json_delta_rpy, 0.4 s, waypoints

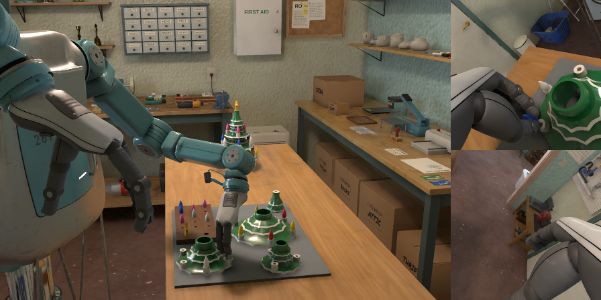R 429 -371 413, 0 0 -100, 100 0 0, 96, tips 15 -12 123, 21 106 124, 4 106 125. L 399 231 61, 0 0 -100, -10 100 0, 3, tips 15 -39 124, 24 -56 125, 6 -58 125. Base. Camera 707 -797 619, -28 92 -28, 96 28 -2

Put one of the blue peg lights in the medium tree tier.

{"right": {"position": {"x": 0.0, "y": 0.1, "z": 0.1}}, "left": {"position": {"x": -0.1, "y": 0.8, "z": -11.0}, "grip": 0.00, "thumb": {"thumb_x": 1.0, "thumb_y": -11.1, "thumb_z": -3.6}, "index": {"index_x": -1.4, "index_y": 4.9, "index_z": -1.8}, "middle": {"middle_x": 0.2, "middle_y": 6.9, "middle_z": -2.9}}, "base": {"forward": -0.1, "left": 0.2, "turn_left": 0.0}}
